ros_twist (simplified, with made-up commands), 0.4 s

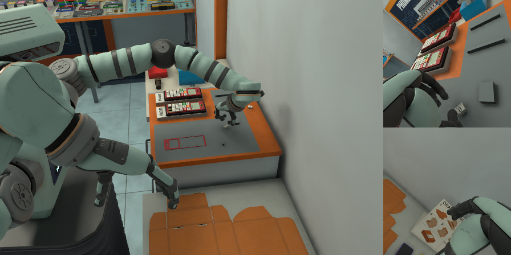R 364 -375 1307, 0 0 -100, 100 0 0, 81, tips 13 -10 103, 18 89 104, 3 90 105. L 562 284 944, 3 4 -100, 74 -67 0, 11, tips 15 -23 90, 15 -56 92, 5 -37 62. Base. Camera 448 -695 1666, 0 80 -60, 100 -2 -4

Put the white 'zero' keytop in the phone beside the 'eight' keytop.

right_twist: {linear: {x: 0.000, y: 0.000, z: 0.000}, angular: {x: 0.00, y: 0.00, z: 0.00}}
right_gripper: {position: 0.081}
right_thumb: {thumb_x: 0.000, thumb_y: 0.000, thumb_z: 0.000}
right_index: {index_x: 0.000, index_y: 0.000, index_z: 0.000}
right_middle: {middle_x: 0.000, middle_y: 0.000, middle_z: 0.000}
left_twist: {linear: {x: 0.002, y: 0.001, z: -0.024}, angular: {x: 0.00, y: 0.00, z: 0.00}}
left_gripper: {position: 0.012}
left_thumb: {thumb_x: 0.000, thumb_y: 0.000, thumb_z: 0.000}
left_index: {index_x: 0.000, index_y: 0.000, index_z: 0.000}
left_middle: {middle_x: 0.000, middle_y: 0.000, middle_z: 0.000}
cmd_vel: {linear: {x: 0.000, y: 0.000}, angular: {z: 0.000}}
